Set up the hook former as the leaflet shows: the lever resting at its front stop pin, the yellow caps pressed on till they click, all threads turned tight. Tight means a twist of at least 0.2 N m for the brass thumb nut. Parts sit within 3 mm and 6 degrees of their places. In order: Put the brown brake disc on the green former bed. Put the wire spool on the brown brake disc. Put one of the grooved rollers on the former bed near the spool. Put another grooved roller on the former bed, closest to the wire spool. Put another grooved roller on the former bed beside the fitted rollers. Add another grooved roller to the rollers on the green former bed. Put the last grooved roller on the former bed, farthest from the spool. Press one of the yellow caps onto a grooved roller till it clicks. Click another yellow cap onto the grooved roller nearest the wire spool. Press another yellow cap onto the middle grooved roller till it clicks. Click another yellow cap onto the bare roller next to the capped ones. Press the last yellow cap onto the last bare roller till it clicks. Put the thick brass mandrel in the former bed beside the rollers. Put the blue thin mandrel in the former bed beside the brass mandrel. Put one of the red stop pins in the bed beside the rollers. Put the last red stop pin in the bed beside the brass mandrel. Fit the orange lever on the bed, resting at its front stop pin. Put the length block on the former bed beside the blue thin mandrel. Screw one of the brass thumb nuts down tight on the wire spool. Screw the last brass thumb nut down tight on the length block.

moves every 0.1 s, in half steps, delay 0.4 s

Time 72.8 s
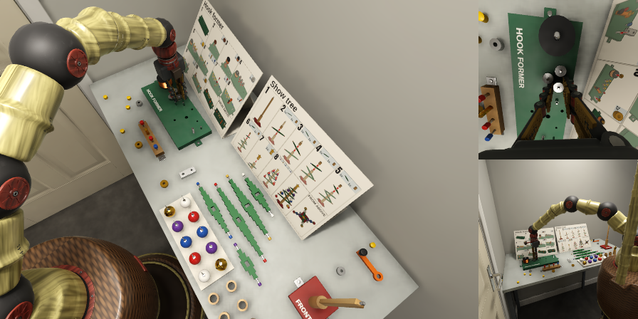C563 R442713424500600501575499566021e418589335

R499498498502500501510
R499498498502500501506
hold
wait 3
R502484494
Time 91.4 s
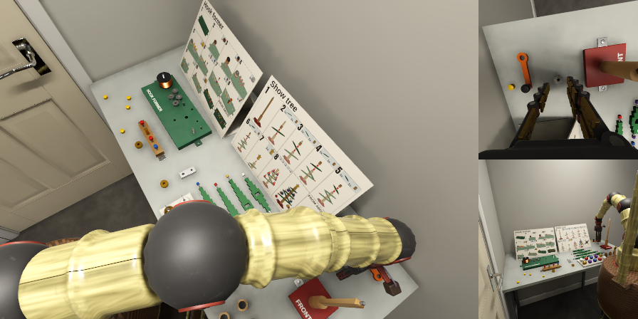C563 R576709266504600493411500454040e487582256

R499514498
R498508499
hold
hold
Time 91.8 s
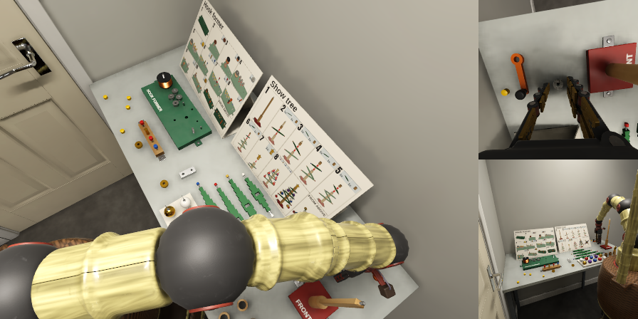C563 R577716265504600493411501454040e489586256

R496496499
hold
hold
hold
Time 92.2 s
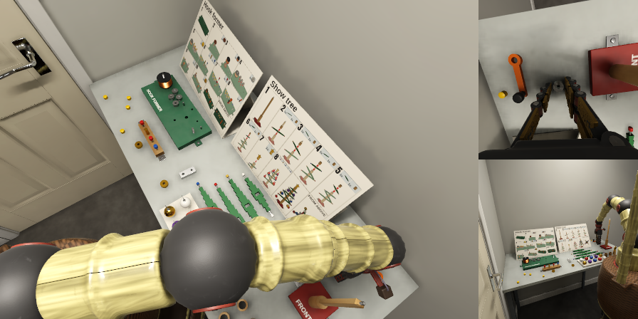C563 R577717265505600493411501454022e489587256

R498482501
R495462503
R483438510500498500500
R464422519500494500500
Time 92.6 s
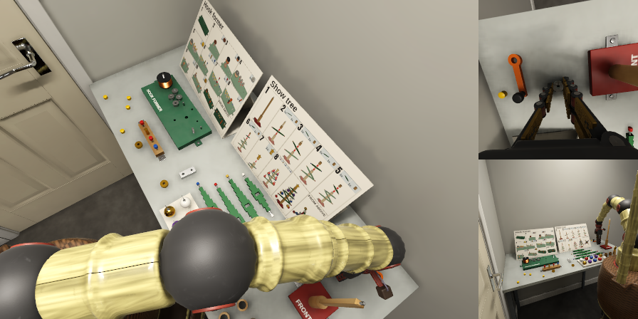C563 R577717265505600493411501454021e489587256

R441410534500490500500
R425406546499488502500
R406408561499486502500
R393418572499482504500
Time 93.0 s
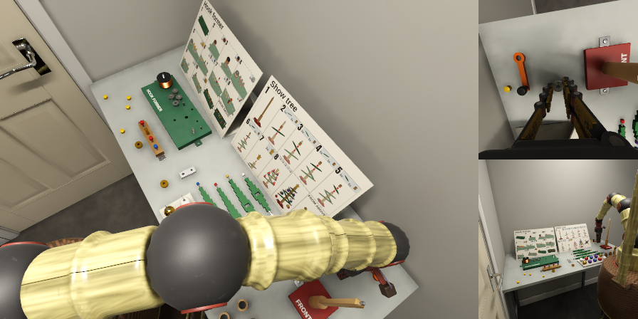C563 R574707267505600494412502453021e484578256

R387432579499480504500
R388448583501480502500
R390462584501482502500
R389474586501482504500
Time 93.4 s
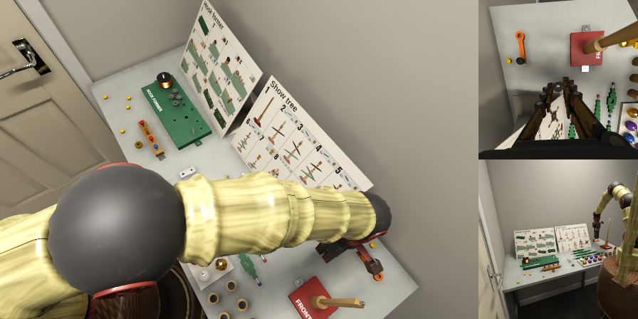C563 R555689279506600494417502444021e467560260

R393484589501480502500
R396492592501480502500
R397500594501480502500
R399506597501480502500
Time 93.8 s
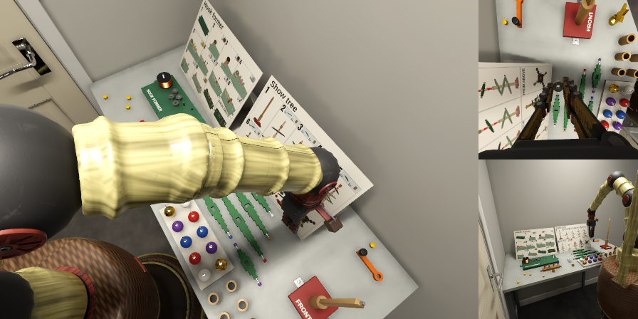C563 R533681297507600494426501433021e451549266

R402512600501480502500
R406516601501480502500
R408520601502482501500
R409522604502482501500
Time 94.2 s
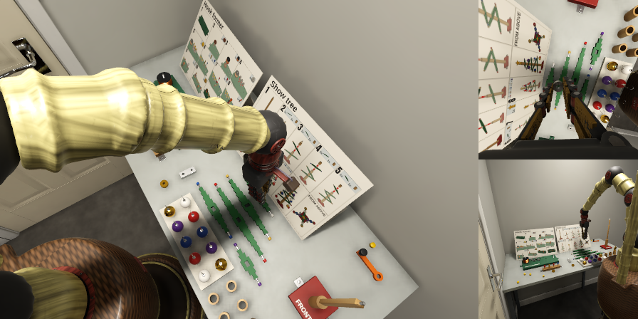C563 R511681317507600495436501423021e440546273

R411524606502480501500
R414526607501480502500
R420526611501480502500
R422528611502480501500
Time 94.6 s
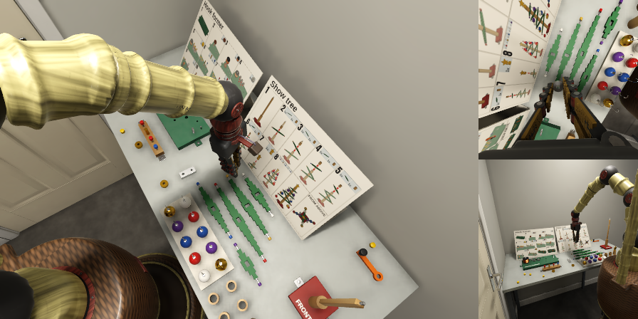C563 R492685339508600496447501415021e433547283

R425528614502480501500
R425528614502482501500
R428528617504480501500
R432528618504480501500
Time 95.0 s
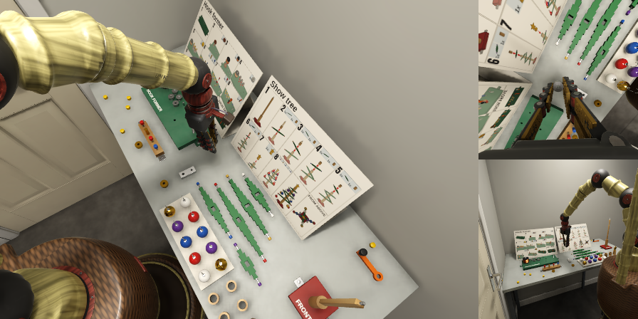C563 R475691362508600496460500408021e428553296

R435526621502480501500
R438524618502482501500
R448524606502484499500
R457522588504486499500
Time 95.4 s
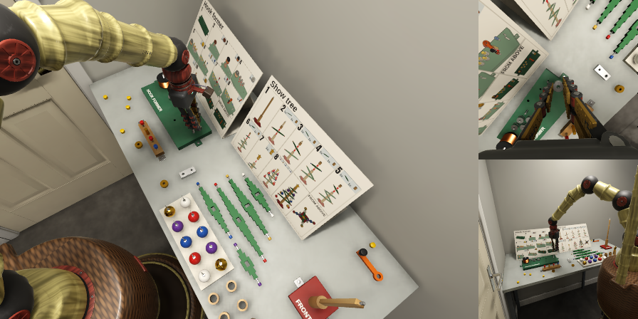C563 R460697387509600498473500404021e423563312

R469518566504488501500
R479512546502492501500
R490510522502496501500
R496506507
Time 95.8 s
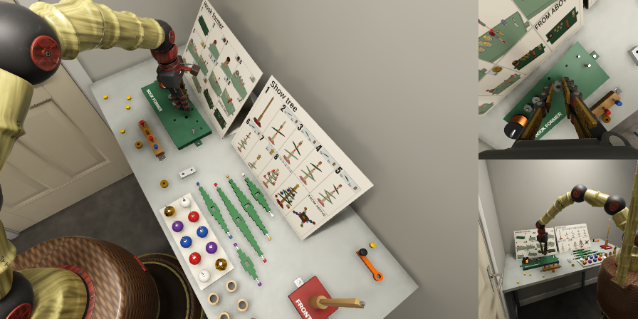C563 R449703409509600498485500401021e418575326

hold
hold
hold
hold
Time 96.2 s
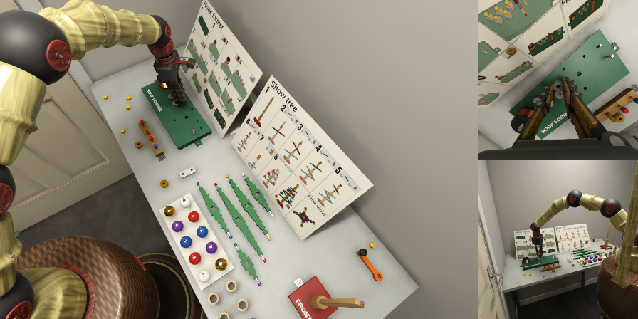C563 R446706416509600500489501401021e417580330

hold
hold
R502496494
hold
R502496494
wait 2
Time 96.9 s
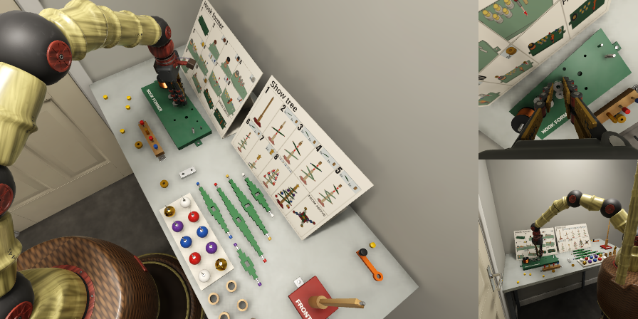C563 R446706416509600500489501401021e417580330

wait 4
R499500498
R499504498
R499506498
R501504496
R501504496
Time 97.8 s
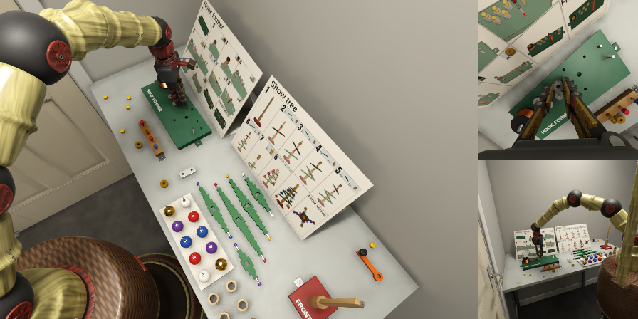C563 R447706416509600500489501401021e418580330

R501504496
R499504498
R501502498
hold
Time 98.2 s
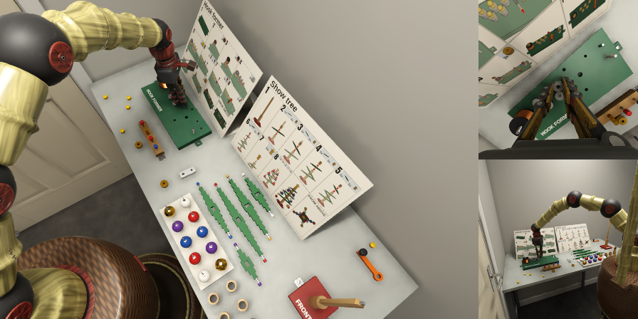C563 R447708416509600500489501401021e418581330

R501498498
hold
R499498498
R497500497
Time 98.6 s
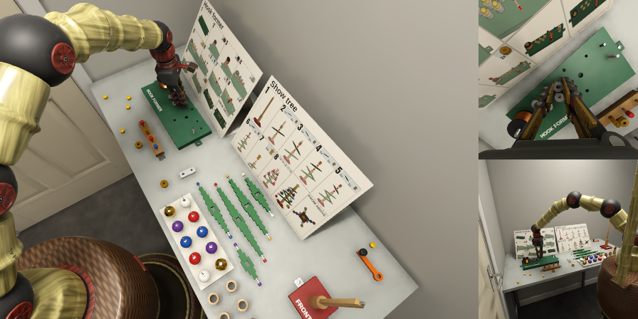C563 R447709416509600500489501401021e418582331

R497500495
hold
R500500494
R502500494
R502502494
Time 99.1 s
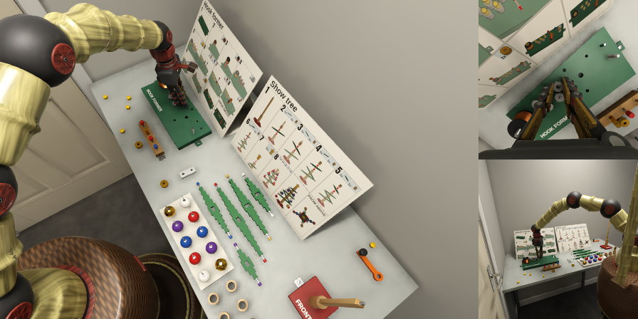C563 R447709416509600500489501401021e418582331

R501504496
R499508496
R499512496
R501496498
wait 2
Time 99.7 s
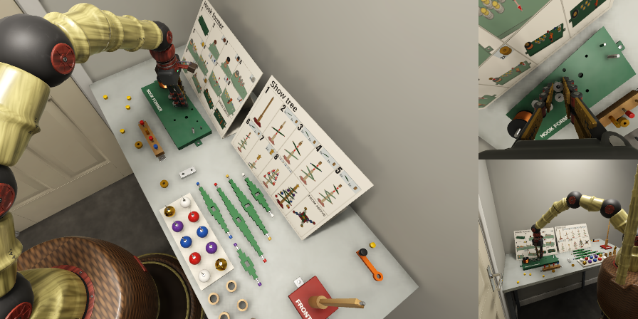C563 R447709416509600500489501401021e418582331

R499496496
hold
hold
hold
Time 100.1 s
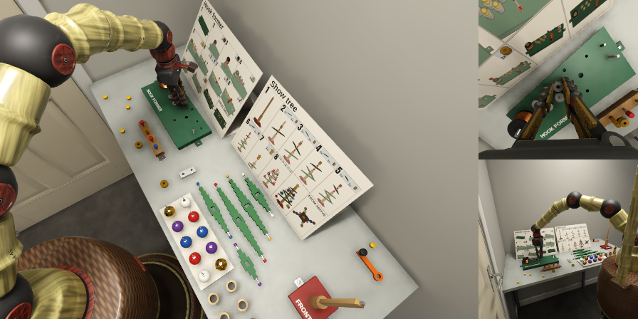C563 R447709416509600499489500401021e418582331

hold
R499496496
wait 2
R499498498
R497498497
R499498496
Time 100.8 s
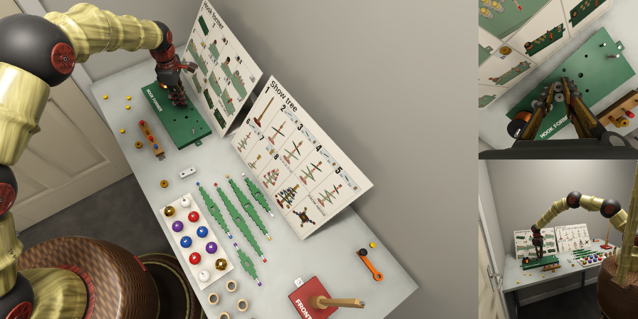C563 R447709416509600500489501401021e418582330

hold
R503496497
hold
R502496499
R500496500
hold
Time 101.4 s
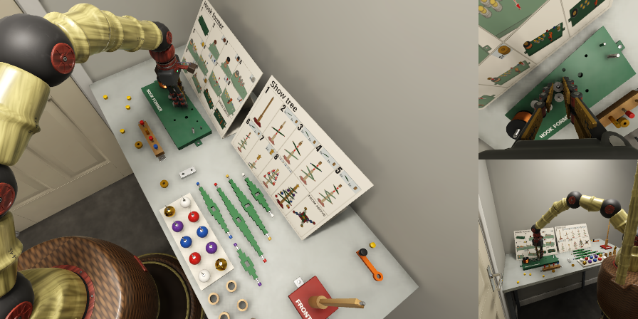C563 R446710416509600500489501401021e418582330

R499496498
R499498498
R501502496
R501504496
